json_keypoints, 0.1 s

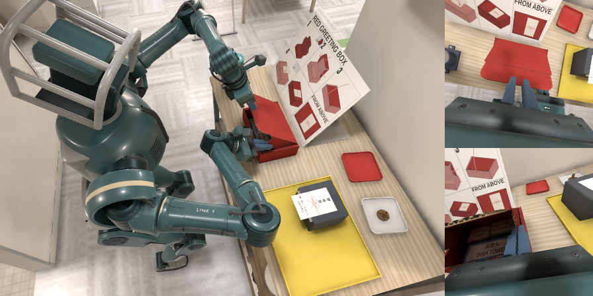R 479 -57 90, 90 -2 -43, -4 -100 -3, 2. L 445 36 208, 42 0 -91, -2 -100 -1, 14. Base. Camera 217 -519 878, 12 53 -84, 97 -25 -2
{"right": {"points": [370.7, -54.5, 141.9, 479.2, -45.8, 90.1, 478.4, -67.4, 89.4]}, "left": {"points": [394.0, 36.1, 316.6, 444.3, 18.7, 207.7, 445.0, 52.6, 207.9]}, "base": [0.0, 0.0, 0.000]}

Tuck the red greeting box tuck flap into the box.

{"right": {"points": [371.5, -54.1, 141.6, 479.4, -46.4, 88.8, 478.7, -66.4, 88.2]}, "left": {"points": [395.9, 36.1, 313.1, 446.3, 18.9, 204.3, 446.9, 52.9, 204.5]}, "base": [-0.1, 0.1, 0.000]}
